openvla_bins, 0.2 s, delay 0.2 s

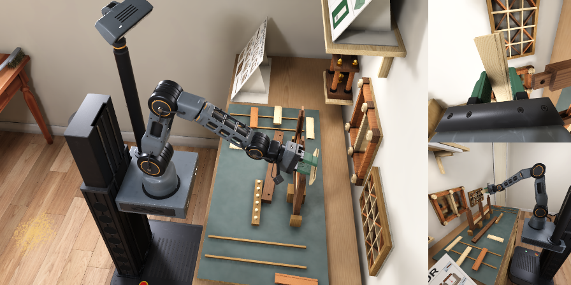R 322 77 1303, 94 35 -4, -22 69 69, 35. Base. Camera 1322, -3 -70 -72

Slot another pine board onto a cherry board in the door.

124 117 155 129 134 109 73 128 128 128
